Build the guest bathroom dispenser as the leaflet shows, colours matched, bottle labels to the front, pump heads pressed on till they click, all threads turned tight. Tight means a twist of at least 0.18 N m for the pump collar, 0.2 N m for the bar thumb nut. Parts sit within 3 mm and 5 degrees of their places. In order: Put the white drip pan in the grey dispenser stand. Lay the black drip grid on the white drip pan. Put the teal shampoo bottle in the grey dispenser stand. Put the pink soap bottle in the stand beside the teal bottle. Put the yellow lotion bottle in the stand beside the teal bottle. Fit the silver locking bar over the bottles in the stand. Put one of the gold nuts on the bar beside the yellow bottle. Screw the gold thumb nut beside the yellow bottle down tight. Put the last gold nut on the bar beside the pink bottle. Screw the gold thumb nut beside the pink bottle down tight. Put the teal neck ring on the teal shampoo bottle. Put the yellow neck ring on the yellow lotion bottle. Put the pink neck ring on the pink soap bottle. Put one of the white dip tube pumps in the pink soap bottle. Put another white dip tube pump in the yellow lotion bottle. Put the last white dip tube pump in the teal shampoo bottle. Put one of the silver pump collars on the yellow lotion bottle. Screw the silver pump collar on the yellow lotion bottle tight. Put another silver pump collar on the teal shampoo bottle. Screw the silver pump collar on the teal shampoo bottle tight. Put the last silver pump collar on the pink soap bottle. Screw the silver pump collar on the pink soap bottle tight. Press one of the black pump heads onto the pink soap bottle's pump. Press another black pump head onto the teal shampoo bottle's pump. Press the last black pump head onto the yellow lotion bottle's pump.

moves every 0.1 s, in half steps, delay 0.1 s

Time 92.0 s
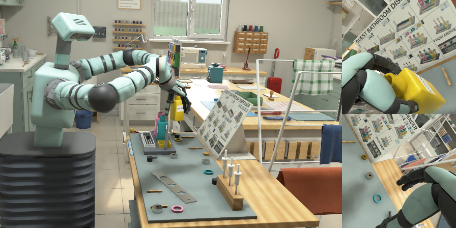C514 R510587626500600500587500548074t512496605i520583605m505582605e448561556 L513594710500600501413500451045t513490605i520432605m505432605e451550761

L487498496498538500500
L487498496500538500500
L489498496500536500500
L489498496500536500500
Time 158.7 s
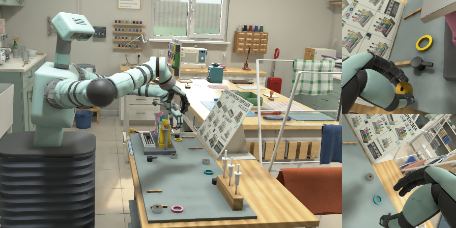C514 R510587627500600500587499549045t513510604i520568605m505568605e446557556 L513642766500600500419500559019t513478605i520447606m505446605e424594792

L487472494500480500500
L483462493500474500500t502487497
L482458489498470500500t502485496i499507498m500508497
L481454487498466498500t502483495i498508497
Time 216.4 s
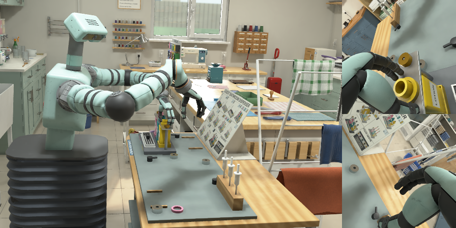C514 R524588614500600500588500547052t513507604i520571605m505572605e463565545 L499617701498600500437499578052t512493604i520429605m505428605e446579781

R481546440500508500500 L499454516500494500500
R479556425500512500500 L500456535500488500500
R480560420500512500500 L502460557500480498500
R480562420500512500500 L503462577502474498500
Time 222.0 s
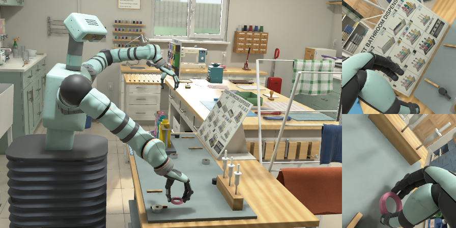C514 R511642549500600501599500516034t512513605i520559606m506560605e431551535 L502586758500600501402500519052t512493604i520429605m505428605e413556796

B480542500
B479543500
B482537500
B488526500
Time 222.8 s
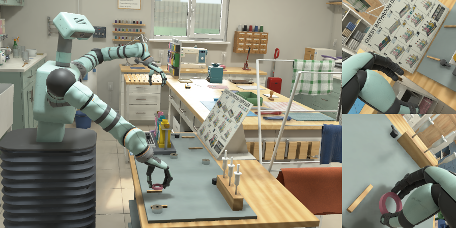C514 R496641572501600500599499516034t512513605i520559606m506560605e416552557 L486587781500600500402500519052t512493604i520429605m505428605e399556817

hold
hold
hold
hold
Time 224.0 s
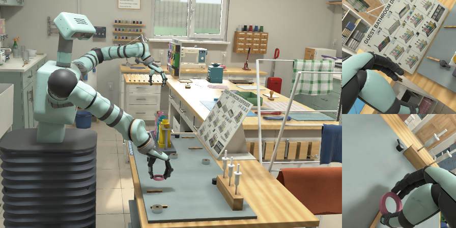C514 R496635591501600500599499516034t512513605i520559606m506560605e418553557 L487587781500600500402500519052t512493604i520429605m505428605e398556817

R497468602
R497468602
R497470602
R500468604
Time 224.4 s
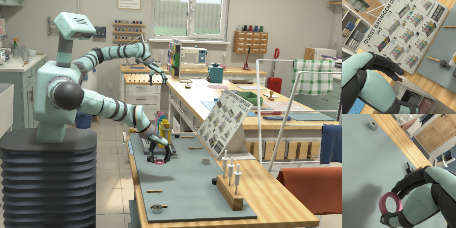C514 R495630611501600500599499515034t513513605i520559606m506560605e423563556 L487587781500600500402500519052t512493604i520429605m505428605e398556817

R500468604
R499470602
R499470602
R497468602
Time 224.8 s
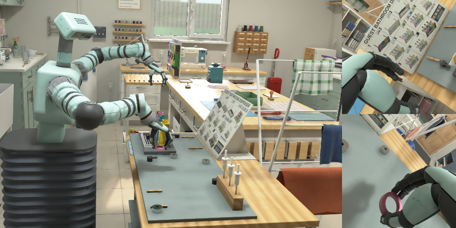C514 R495623634500600500599500515034t513513605i520559606m506560605e439579563 L487587781500600500402500519052t512493604i520429605m505428605e398556817

R497468602
R499468602
R499468602500500498500
R497468600
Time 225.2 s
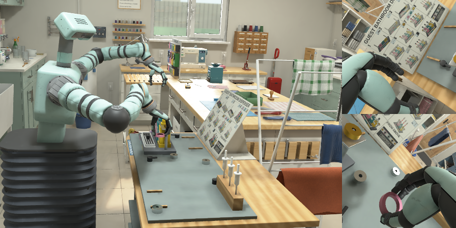C514 R495617657500600500599500515034t513513605i520559606m506560605e458584580 L487587781500600500402500519052t512493604i520429605m505428605e398555817

R497468600
R497470602
R497474602
R497478602e531486608
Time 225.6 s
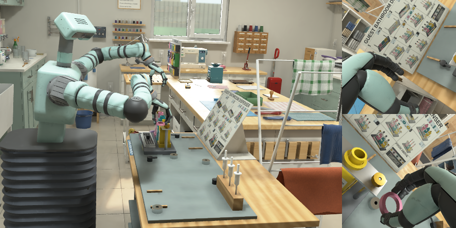C514 R495611680501600499599499515034t513513605i520559606m506560605e472579602 L487587781500600500402500519052t512493604i520429605m505428605e398555817

R499484602e523494606
R500490604e514492603
R500492604e504496605
R499492602e496502604
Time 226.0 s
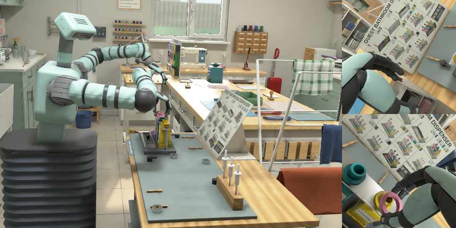C514 R494608704501600499599500515034t513513605i520559606m506560605e477575626 L487587781500600500402500519052t512493604i520429605m505428605e398556817

R497494602e488502604
R499496602502498498500e481502599
R499496589e477500587
R499500573e476502571
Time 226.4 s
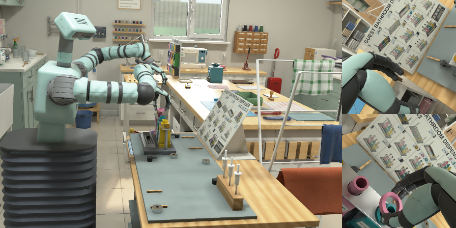C514 R494607730501600498599499516034t513513605i520559606m506560605e473574654 L487587781500600500402500519052t512493604i520429605m505428605e398555817

R501510542e483510544
R501520516
R500516500t501509499i500496499
Rt501507499i500497499m500497499
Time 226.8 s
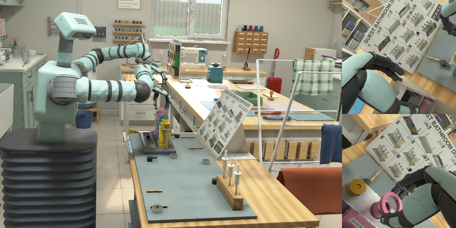C514 R494610739501600498599499516034t513513605i520559606m506560605e470575660 L486587781500600500402500519052t512493604i520429605m505428605e398556817

hold
hold
hold
hold
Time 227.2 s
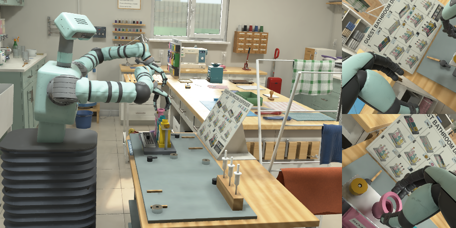C514 R494610738501600499599499516034t513513605i520559605m506560605e470576660 L487587781500600500402500519052t512493604i520429605m505428605e398555817

hold
R497498494
hold
R497496496
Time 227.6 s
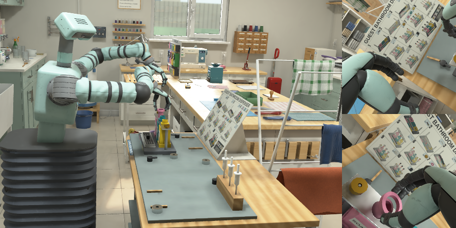C514 R494611738501600499599499516034t513513605i520559605m506560605e470576660 L487587781500600500402500519052t512493604i520429605m505428605e398555817

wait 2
R498500498498502502500
R498504498496502503500
R498506498
R498506498
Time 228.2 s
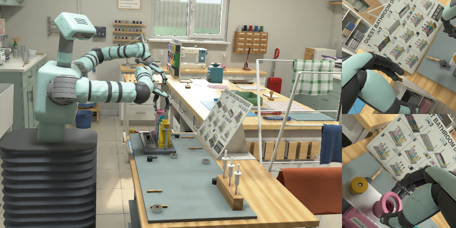C514 R494612738500600498599500515034t513513605i520559605m506560605e470576661 L487587781500600500402500519052t512493604i520429605m505428605e398555817

R497504496
R497502496
hold
R498498498
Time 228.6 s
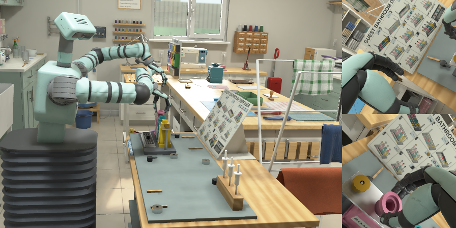C514 R494613738500600498599500515034t513513605i520559605m506560605e470577661 L487587781500600500402500519052t512493604i520429605m505428605e398555817

hold
hold
R497506496
R497514496
R498516498
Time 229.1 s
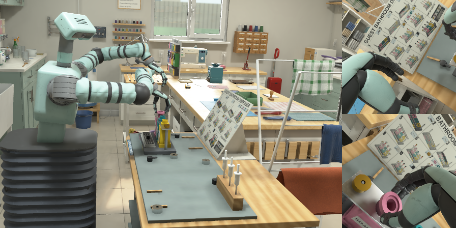C514 R494614738500600498599500515034t513513605i520559605m506560605e470578661 L487587781500600500402500519052t512493604i520429605m505428605e398555817

R498516498498500500500
R497510496
hold
hold
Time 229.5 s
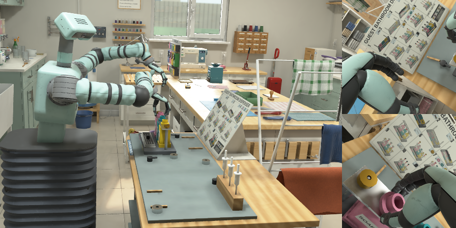C514 R494618738500600497599500515034t513513605i520559605m506560605e469580661 L487587781500600500402500519052t512493604i520429605m505428605e398555817

hold
Rt500504500i500498500m500498500
Rt501500500i500499500m500499500
Rt500499500i500501500m500501500
Rt500498500i500502500m500502500
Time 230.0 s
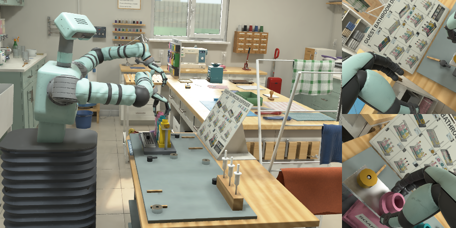C514 R494618738500600497599500515036t513512605i521560606m506560606e469580661 L487587781500600500402500519052t512493604i520429605m505428605e398555817

Rt500498500i500503500m500503500
Rt500497500i500503500m500503500
Rt500493500i500510500m500510500
Rt500496500
hold
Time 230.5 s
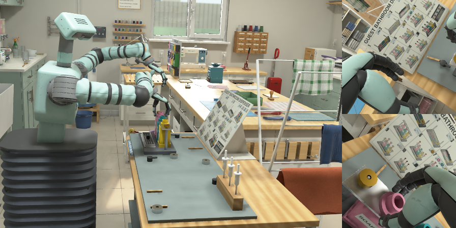C514 R494618738500600497599500515044t513508605i521565606m506565606e469580661 L487587781500600500402500519052t512493604i520429605m505428605e398555817

Rt500501500i499503500
R498484498
R497464496
R502456486
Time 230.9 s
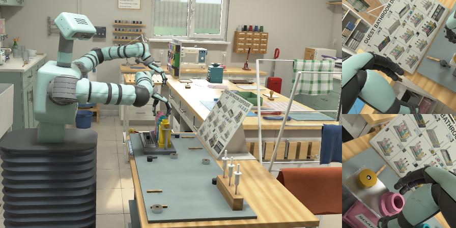C514 R494617738500600497599500515052t513507605i520572606m506572606e470579661 L487587781500600500402500519052t512493604i520429605m505428605e398555817

R509460470
R519470446
R529482420
R536492404
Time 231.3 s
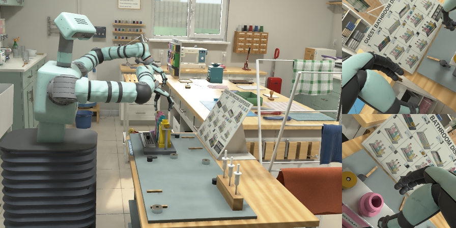C514 R497609732500600497599500515052t513507605i520572606m506572606e472575655 L486587781500600500402500519052t512493604i520429605m505428605e398555817

R539496398
R537496398500500502500
R537496400
R537498400500500500500
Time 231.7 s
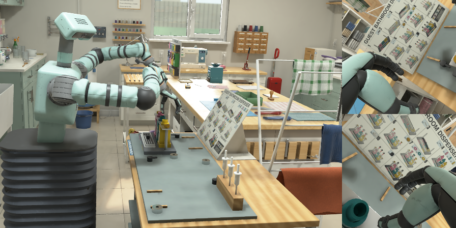C514 R506608711500600498599500515052t513507605i520572606m506572606e477577634 L487587781500600500402500519052t512493604i520429605m505428605e398555817

R537500398e491520414
R539500398e486520419
R539498400e481514424
R537498400500500500500
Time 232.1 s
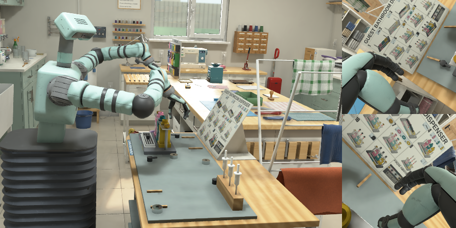C514 R516608686500600498599500515052t513507605i520572606m506572606e474581610 L487587781500600500402500519052t512493604i520429605m505428605e398555817

R537498400
R537498400
R537498400
R537498400
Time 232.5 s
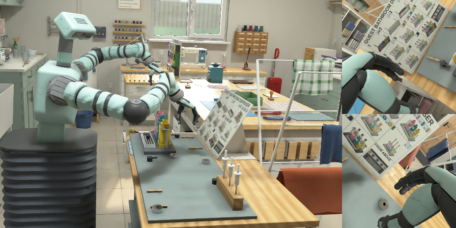C514 R524608667500600498599500516052t513507605i520572606m506572606e470582598 L486587781500600500402500519052t512493604i520429605m505428605e398555817

R537498400502500500500
R537498400
R538498402
R538498402
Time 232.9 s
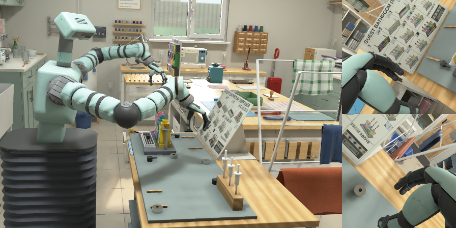C514 R533609645500600499599500516052t513507605i520572606m506572606e463582586 L487587781500600500402500519052t512493604i520429605m505428605e398555817

R537500400
R538498402
R538498402
R538498402
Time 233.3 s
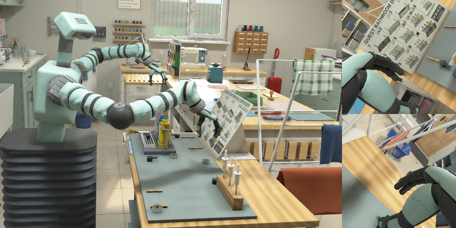C514 R544609621500600500599501516052t513507605i520572606m506572606e459582580 L487587781500600500402500519052t512493604i520429605m505428605e398555817

R536498404
R533498411502502500500
R529498422
R521506444500500498500
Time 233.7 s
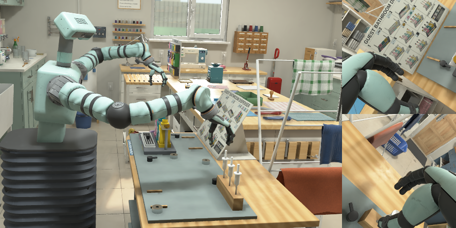C514 R552609600499600501599501515052t513507605i520572606m506572606e460581581 L487587781500600500402500519052t512493604i520429605m505428605e398555817

R509518472
R503518491
R498508500
hold
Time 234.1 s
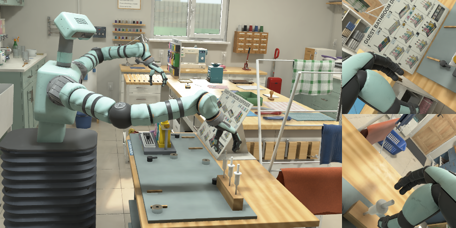C514 R555613594500600501599500515052t513507605i520572606m506572606e460582582 L487587781500600500402500519052t512493604i520429605m505428605e398555817

hold
hold
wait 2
R496496503
hold
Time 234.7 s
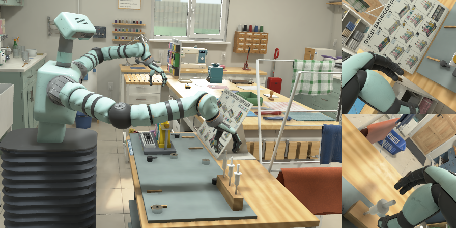C514 R555613595500600500599500515052t513507605i520572606m506572606e460582582 L487587781500600500402500519052t512493604i520429605m505428605e398555817

hold
hold
R498510502t500504500i500496500m500495500
R500524502
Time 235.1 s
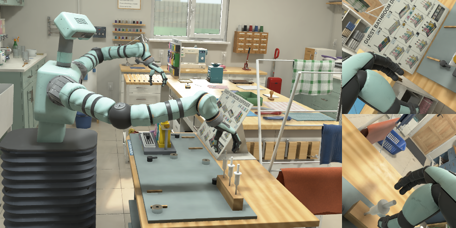C514 R555613595500600500599500515052t513507605i520572606m506572606e460582582 L487587781500600500402500519052t512493604i520429605m505428605e398555817

R500530500m500495500
R498530500t500503500i500496500m500494500
R496526501t500503500i500495500m500494500
R496520501t499504500i500495500m500494500
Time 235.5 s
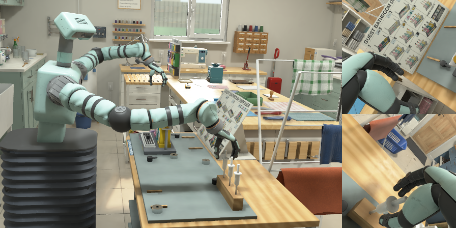C514 R555621595500600500599500515042t513511605i520567606m506565606e460585583 L487587781500600500402500519052t512493604i520429605m505428605e398555817

R496512501t499504500i500494500m500494500
Rt500504500i500494500m500494500
Rt500505500i500493500m500494500
Rt500506500i500493500m500494500
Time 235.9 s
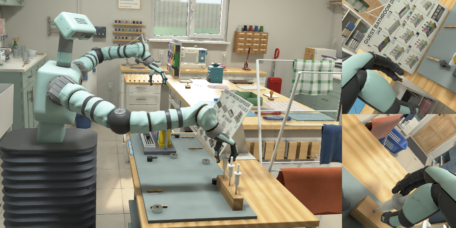C514 R555623595500600500599500515030t513516605i520560606m506558606e460587583 L487587781500600500402500519052t512493604i520429605m505428605e398555817

Rt500506499i500493499m500494499
Rt500506499i500493499m500494499
Rt500506500i500494500m500494500
R498496500t500504500m500495500
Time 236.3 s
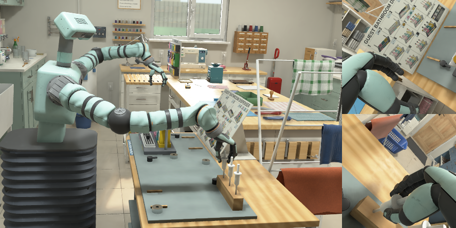C514 R555623595500600500599500515016t513522604i520551605m506551605e460587583 L487587781500600500402500519052t512493604i520429605m505428605e398555817

Rt500499500i500495500m499500500
Ri500494500
Ri500494500
Rt500507499i500499499m500496499
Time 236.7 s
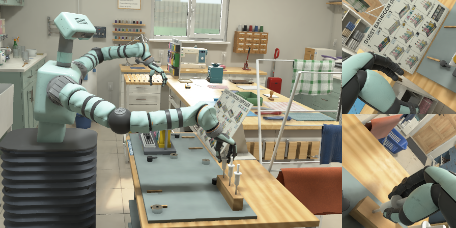C514 R555623595500600500599500515015t513521605i520547606m505550606e460587583 L487587781500600500402500519052t512493604i520429605m505428605e398555817

Rt501511498i499497498m500494498
R496494499t500509498i499499498
R496480499i499498499
R498464500i499498499m500494498
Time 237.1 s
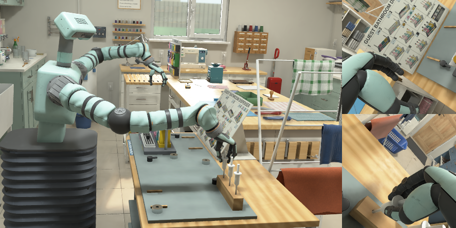C514 R555623595500600500599500515010t513525604i520546605m505550606e460587583 L487587781500600500402500519052t512493604i520429605m505428605e398555817

R498452500
R496446501t500507499
R496448501m500494497
R496456501t500508498
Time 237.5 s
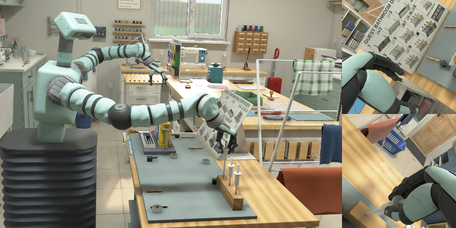C514 R555613595500600500599500515010t513525604i519545605m505549606e460583582 L487587781500600500402500519052t512493604i520429605m505428605e398555817

R496474501
Rt499508498m499494497
Rm499493497
hold
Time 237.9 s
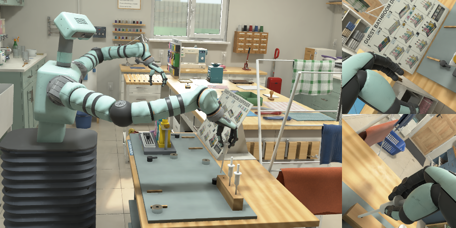C514 R555609595500600501599500515009t513526604i519545605m505549605e461580583 L487587781500600500402500519052t512493604i520429605m505428605e398555817

R496496503
R485486521
R473476545498500498500t499509498
R463472569t499509497m500492496
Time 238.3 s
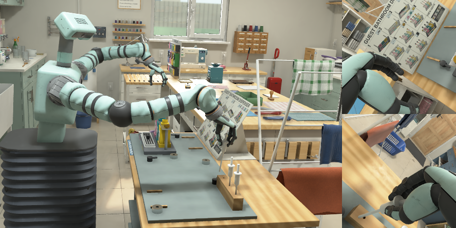C514 R553606600501600500599499515009t513526604i519545605m505549605e460580581 L487587781500600500402500519052t512493604i520429605m505428605e398555817

R454472585498500498500
R449474592
R449474594500500498500i500498499
R450474596
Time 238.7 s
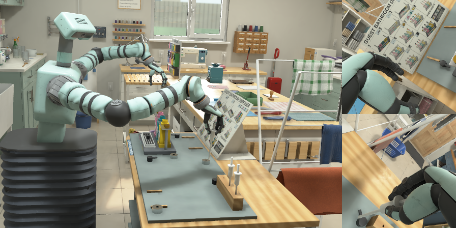C514 R544602617502600498599498515009t513526604i519545605m506549605e458579579 L487587781500600500402500519052t512493604i520429605m505428605e398555817

R450474596500500500500
R450472596498500498500
R450472596
R449472594500498500500
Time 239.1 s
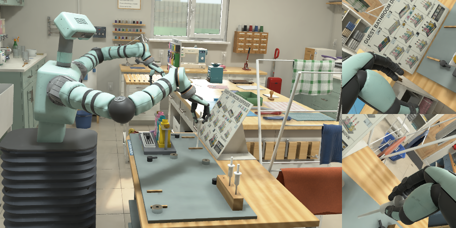C514 R531596640504600496599496515009t513526604i520545604m506549605e462575583 L487587781500600500402500519052t512493604i520429605m505428605e398555817

R450474596500498498500
R449474594498500498500
R449472594
R449472594500500498500
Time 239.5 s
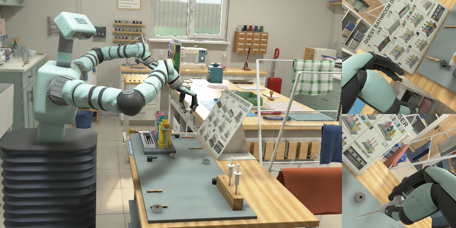C514 R520591661505600495599495515009t513526604i520545604m506549605e468570593 L487587781500600500402500519052t512493604i520429605m505428605e398555817

R449474592498498498500
R451474592498498498500
R451472592500500498500e526468579
R449474592500500498500
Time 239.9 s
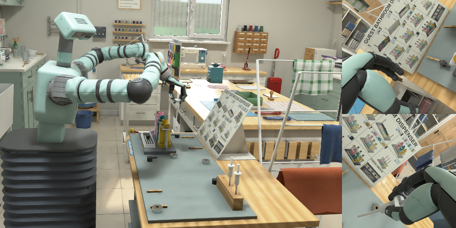C514 R511586680507600493599494516009t513526604i520545604m506549605e473564605 L487587781500600500402500519052t512493604i520429605m505428605e398555817

R451474590
R455474581500500498500
R461482566
R474502539
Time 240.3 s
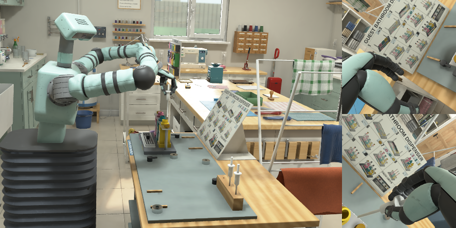C514 R501581699509599492599493515009t513526604i520545604m506549605e476554623 L487587781500600500402500519052t512493604i520429605m505428605e398556817

R488518514500498500500i500499500m499491496
R496514503
hold
hold
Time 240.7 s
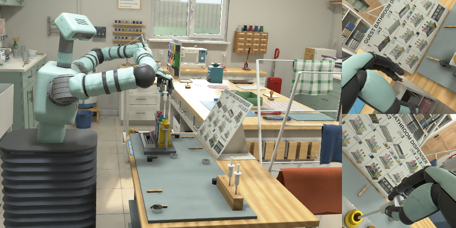C514 R498584703509599492598493516009t513526604i520545605m505549605e476553628 L487587781500600500402500519052t512493604i520429605m505428605e398556817

hold
hold
hold
R499498494e502512500
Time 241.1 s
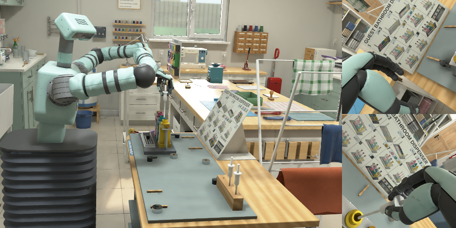C514 R498584703509599492598493516009t513526604i520545605m505549605e476553628 L486587781500600500402500519052t512493604i520429605m505428605e398556817

R499498492
hold
hold
hold
R500492498503502506500
